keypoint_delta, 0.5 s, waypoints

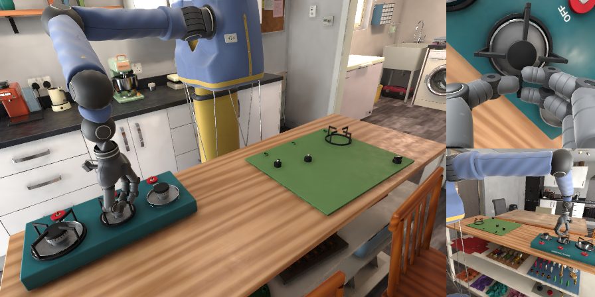R -332 481 584, -3 100 7, 17 -7 98, 0, tips 0 -12 158, 15 10 159, -15 9 160. Base. Camera 584, -3 47 88, 100 7 0

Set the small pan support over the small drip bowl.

R500504500500499499500499499t500502499i500498498m500498500 B500500500
